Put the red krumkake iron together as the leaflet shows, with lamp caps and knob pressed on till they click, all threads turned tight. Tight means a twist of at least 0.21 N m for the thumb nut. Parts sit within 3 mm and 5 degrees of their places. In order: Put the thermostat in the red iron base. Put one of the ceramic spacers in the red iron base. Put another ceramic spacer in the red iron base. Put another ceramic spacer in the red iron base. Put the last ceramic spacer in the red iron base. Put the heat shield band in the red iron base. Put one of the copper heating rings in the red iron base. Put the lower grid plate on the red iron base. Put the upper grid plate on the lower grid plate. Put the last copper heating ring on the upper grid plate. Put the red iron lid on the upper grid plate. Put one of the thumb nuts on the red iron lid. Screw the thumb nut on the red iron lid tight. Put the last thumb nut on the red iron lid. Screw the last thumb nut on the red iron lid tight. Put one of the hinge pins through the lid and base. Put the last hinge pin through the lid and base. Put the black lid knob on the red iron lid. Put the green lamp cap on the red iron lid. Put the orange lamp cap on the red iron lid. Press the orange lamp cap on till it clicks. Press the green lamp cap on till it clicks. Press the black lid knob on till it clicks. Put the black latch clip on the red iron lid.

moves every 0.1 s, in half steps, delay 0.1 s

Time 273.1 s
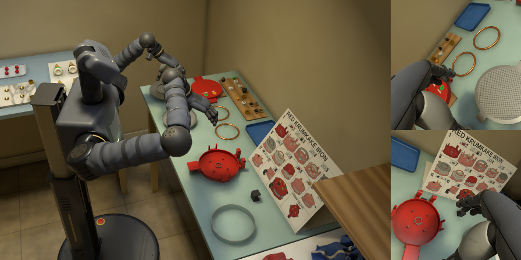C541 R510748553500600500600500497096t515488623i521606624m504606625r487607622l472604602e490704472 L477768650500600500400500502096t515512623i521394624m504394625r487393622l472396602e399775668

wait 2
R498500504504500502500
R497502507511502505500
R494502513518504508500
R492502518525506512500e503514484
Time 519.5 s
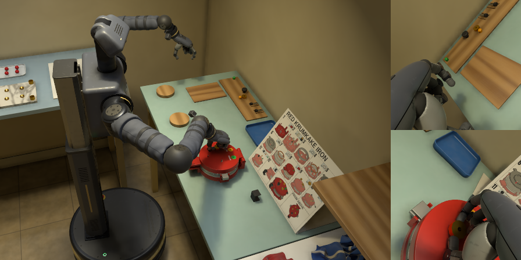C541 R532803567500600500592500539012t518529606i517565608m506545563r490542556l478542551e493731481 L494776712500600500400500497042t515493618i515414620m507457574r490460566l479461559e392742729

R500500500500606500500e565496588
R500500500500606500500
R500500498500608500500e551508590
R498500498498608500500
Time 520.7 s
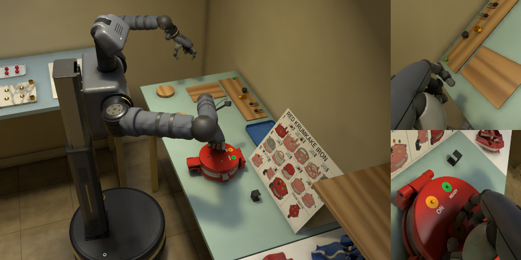C541 R532803567500600500542500409016t517525607i517568608m506545563r490542556l478542551e513728516 L494776712500600500400500497042t515493618i515414620m507457574r490460566l479461559e392742729

Rm500499506r500497503
Rm500498507r500498506l501498505
Rm500499507l501499504
Rm500500506
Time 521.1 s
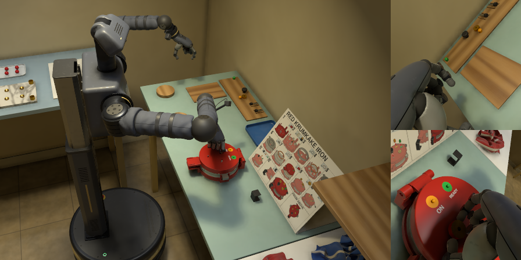C541 R532803567500600500542500409017t518524607i517570608m506544568r490540559l478540552e513728516 L494776712500600500400500497042t515493618i515414620m507457574r490460566l479461559e392742729

Rr500500502l501498503
Rr500500502l501499503
R500500498500478500500m500500501r500500502
R502500498500436500500r500500502e485480466
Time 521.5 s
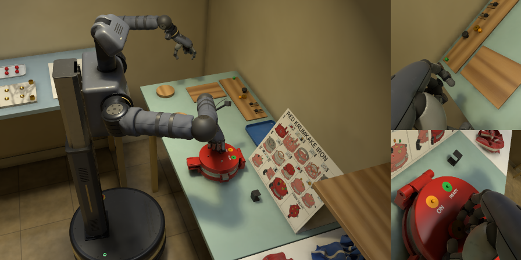C541 R532803567500600500543500410017t518524607i517570608m506544573r490540564l479538558e512728515 L494776712500600500400500497042t515493618i515414620m507457574r490460566l479461559e392742729

R502500498500406500500r500500502l500500501
R500498498500396500500l500500501
R502498498500394500500e457488413
R502500498500394500500
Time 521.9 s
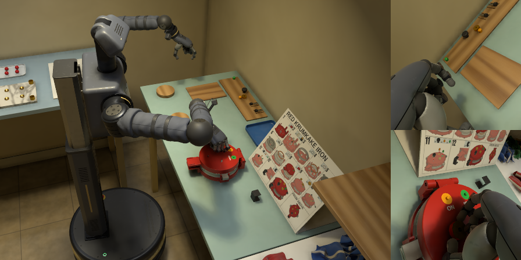C541 R532803567500600500586500448017t518524607i517570608m506543574r490540565l479539559e508725505 L494776712500600500400500497042t515493618i515414620m507457574r490460566l479461559e392742729

R502500500500394500500e439502404
R502500500502394500500
R502498500502400500500l500500501e442500432
R502500500502412500500e459486459
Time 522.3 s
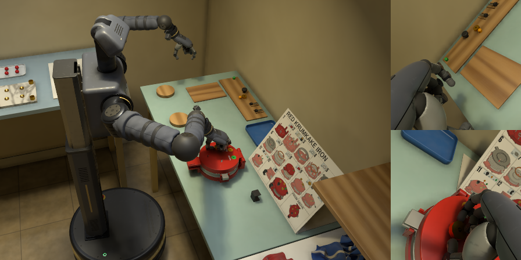C541 R532803566499600499594501533017t518524607i517570608m506543574r490540566l479539559e493725483 L494776712500600500400500497042t515493618i515414620m507457574r490460566l479461559e392742729

R502500502502422500500e475472483
R502500502502432500500
R504498500500442500500
R504498500500448498500e500504500
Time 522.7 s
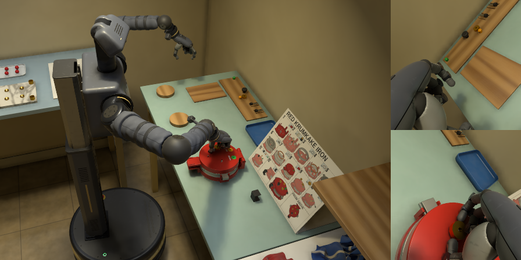C541 R532803567499600500566501575017t518524607i517570608m506543574r490540566l479539560e490720481 L494776712500600500400500497042t515493618i515414620m507457574r490460566l479461559e392742729

R502500500500448498500e500536488
R500502500500444500500t499500500e504560486
R500500500500438500500
R500500500500432500500
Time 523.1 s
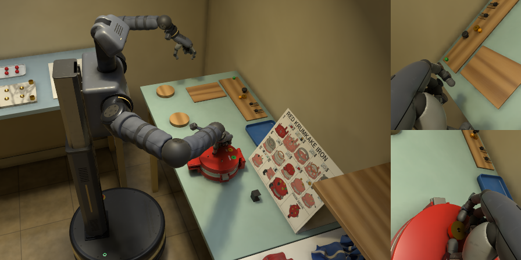C541 R533803567500600499533501594017t517524607i517570608m506543574r490540566l479539560e490726480 L494776712500600500400500497042t515493618i515414620m507457574r490460566l479461559e392742729

R500500502500422500500
R498500504500408500500
R498500504502396500500e550520556
R498500502500392500500
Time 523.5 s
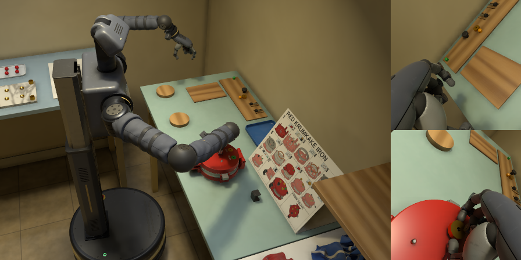C541 R533803567500600500467501594017t517524607i517570608m506543574r490540566l479539560e499735488 L494776712500600500400500497042t515493618i515414620m507457574r490460566l479461559e392742729

R498500502500394500500
R498500502498394500500e551502586
R498500500498394500500
R498500500498394498500e537494583
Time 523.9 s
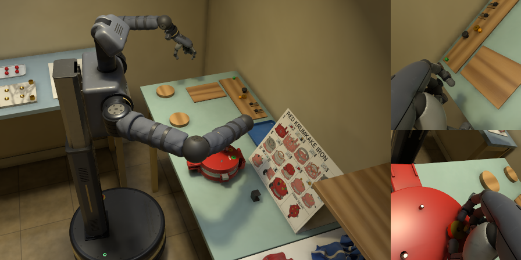C541 R532803568500600501414500552017t517524607i517570608m506543574r490540566l479539560e507736500 L494776712500600500400500497042t515493618i515414620m507457574r490460566l479461559e392742729

R498502498498394498500
R500500498498392498500e522488569
R500500498498416500500
R500498498498460500500
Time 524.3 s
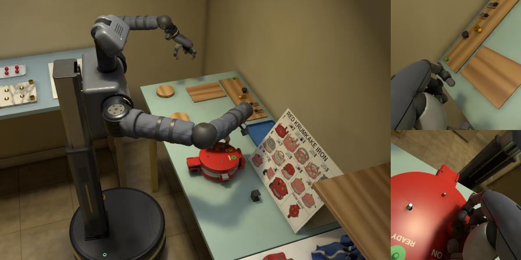C541 R532803568500600501405500468017t517524607i517570608m506543574r490540566l479539560e514735518 L494776712500600500400500497042t515493618i515414620m507457574r490460566l479461559e392742729

R500500498498490498500
hold
Rt501505500i500495500
hold
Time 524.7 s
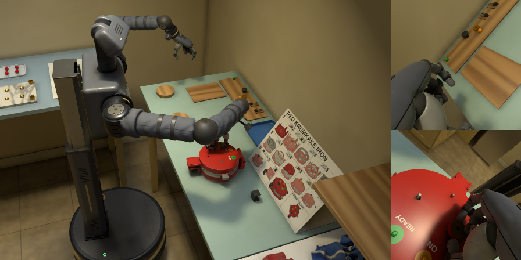C541 R532803568500600500409500458017t517524607i517570608m506543574r490540566l479539560e514734518 L494776712500600500400500497042t515493618i515414620m507457574r490460566l479461559e392742729

Ri500495500
Rt500499499i500499499
Rt500502498i501496498m500500499r500500499l500501498
Rt500505497i501494497m500500497r500500497l501500497
R500500500500524500500t500507498i501493497
